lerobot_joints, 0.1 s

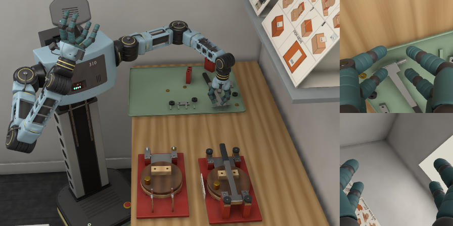R joints 65 28 -26 111 -1 29 120, 350 -66 679, -25 61 75, 29 -70 66, 99, tips 19 -58 131, 19 58 131, -19 58 131, -19 -58 131. L joints 77 95 -83 92 92 -89 40, 361 554 102, -8 -2 -100, -73 -68 7, 24, tips 19 20 131, 19 -20 131, -19 -21 131, -19 20 131. Torso joints 729. Base. Camera 1540 -517 1282, -65 43 -63, 56 83 0
{"right_j1.pos": 65.4, "right_j2.pos": 27.7, "right_j3.pos": -25.6, "right_j4.pos": 111.2, "right_j5.pos": -0.5, "right_j6.pos": 28.8, "right_j7.pos": 119.7, "right_grip.pos": 89, "right_thumb_x.pos": 18.6, "right_thumb_y.pos": -57.8, "right_thumb_z.pos": 130.9, "right_index_x.pos": 18.6, "right_index_y.pos": 57.9, "right_index_z.pos": 131.3, "right_middle_x.pos": -18.6, "right_middle_y.pos": 57.9, "right_middle_z.pos": 131.0, "right_ring_x.pos": -18.6, "right_ring_y.pos": -58.0, "right_ring_z.pos": 131.1, "left_j1.pos": 77.4, "left_j2.pos": 94.8, "left_j3.pos": -82.6, "left_j4.pos": 91.5, "left_j5.pos": 91.7, "left_j6.pos": -89.4, "left_j7.pos": 40.0, "left_grip.pos": 22, "left_thumb_x.pos": 18.5, "left_thumb_y.pos": 20.4, "left_thumb_z.pos": 131.3, "left_index_x.pos": 18.6, "left_index_y.pos": -20.3, "left_index_z.pos": 131.1, "left_middle_x.pos": -18.6, "left_middle_y.pos": -20.6, "left_middle_z.pos": 131.4, "left_ring_x.pos": -18.6, "left_ring_y.pos": 20.3, "left_ring_z.pos": 131.3, "t1.pos": 728.8, "forward.pos": 0.0, "left.pos": 0.0, "turn_left.pos": 0.0}

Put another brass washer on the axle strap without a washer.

{"right_j1.pos": 65.3, "right_j2.pos": 27.6, "right_j3.pos": -25.5, "right_j4.pos": 111.1, "right_j5.pos": -0.5, "right_j6.pos": 28.8, "right_j7.pos": 119.7, "right_grip.pos": 89, "right_thumb_x.pos": 18.6, "right_thumb_y.pos": -58.2, "right_thumb_z.pos": 130.9, "right_index_x.pos": 18.6, "right_index_y.pos": 57.8, "right_index_z.pos": 131.3, "right_middle_x.pos": -18.6, "right_middle_y.pos": 57.3, "right_middle_z.pos": 131.2, "right_ring_x.pos": -18.6, "right_ring_y.pos": -58.0, "right_ring_z.pos": 131.1, "left_j1.pos": 76.2, "left_j2.pos": 93.1, "left_j3.pos": -81.6, "left_j4.pos": 75.8, "left_j5.pos": 90.8, "left_j6.pos": -90.0, "left_j7.pos": 53.0, "left_grip.pos": 22, "left_thumb_x.pos": 18.5, "left_thumb_y.pos": 20.4, "left_thumb_z.pos": 131.6, "left_index_x.pos": 18.6, "left_index_y.pos": -20.9, "left_index_z.pos": 131.2, "left_middle_x.pos": -18.6, "left_middle_y.pos": -20.4, "left_middle_z.pos": 131.5, "left_ring_x.pos": -18.6, "left_ring_y.pos": 20.7, "left_ring_z.pos": 131.4, "t1.pos": 728.8, "forward.pos": 0.0, "left.pos": 0.0, "turn_left.pos": 0.0}
